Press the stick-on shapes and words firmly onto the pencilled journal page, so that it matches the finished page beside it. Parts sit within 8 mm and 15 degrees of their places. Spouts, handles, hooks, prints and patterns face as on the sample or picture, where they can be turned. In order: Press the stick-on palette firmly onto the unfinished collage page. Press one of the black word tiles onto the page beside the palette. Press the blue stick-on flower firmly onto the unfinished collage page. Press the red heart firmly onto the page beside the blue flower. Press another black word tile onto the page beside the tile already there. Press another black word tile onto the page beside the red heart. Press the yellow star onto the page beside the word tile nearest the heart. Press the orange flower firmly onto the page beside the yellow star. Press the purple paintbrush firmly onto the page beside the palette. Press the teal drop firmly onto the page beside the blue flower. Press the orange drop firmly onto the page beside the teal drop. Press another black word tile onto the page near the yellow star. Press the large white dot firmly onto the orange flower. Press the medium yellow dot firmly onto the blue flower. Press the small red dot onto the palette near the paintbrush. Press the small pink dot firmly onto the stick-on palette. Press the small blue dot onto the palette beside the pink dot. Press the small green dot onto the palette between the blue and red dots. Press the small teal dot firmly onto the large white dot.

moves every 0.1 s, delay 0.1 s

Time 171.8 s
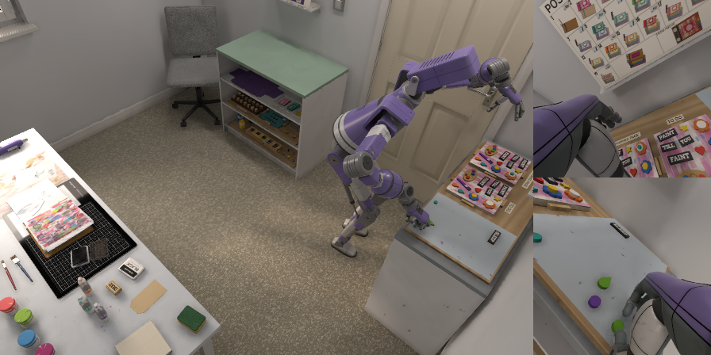C546 R675856518500600499587500451013t517527607i517566608m507544574r490540566e594762521 L772761606500600500415500553096t515512623i521394624m504394625r487393622e768758677

R500508501
R500505500
hold
Ri500501500
Rt500503500i500498500
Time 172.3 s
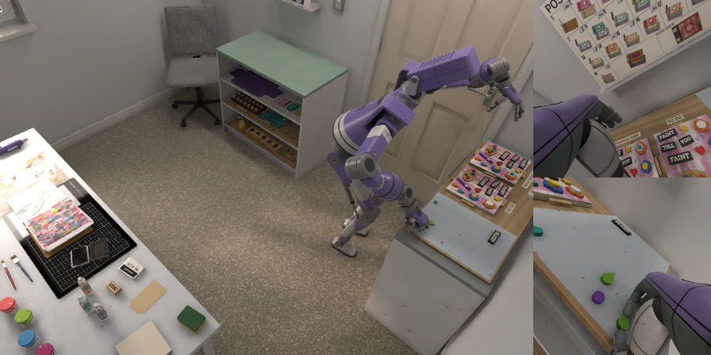C546 R675858518500600499587499451012t517528606i518566607m507544574r490540566e595763520 L772761606500600500415500553096t515512623i521394624m504394625r487393622e768758677

Rt500505500i500495501
hold
Ri500495500
Rt500498500i500499500
Rt500500499i500498499m500500499r500500499
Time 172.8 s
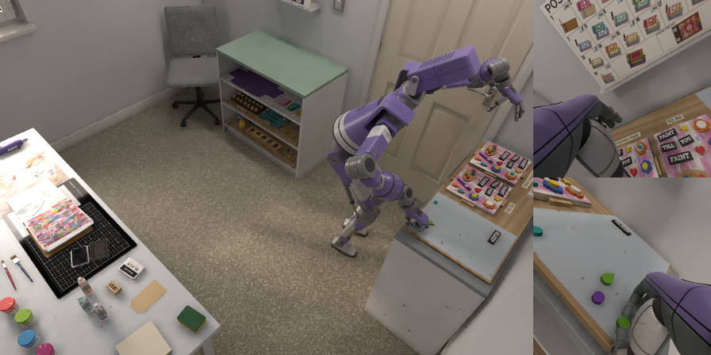C546 R675858518501600499587499451007t517530606i518561608m507544574r490540566e595763520 L772761606500600500415500553096t515512623i521394624m504394625r487393622e768758677

Rt500502498i500497498m500500497r500500497
R499501500
R499498500t501503499i501496499m500500497r500500497
R500491500m500500497r500500497
R502482501m500500497r500500497
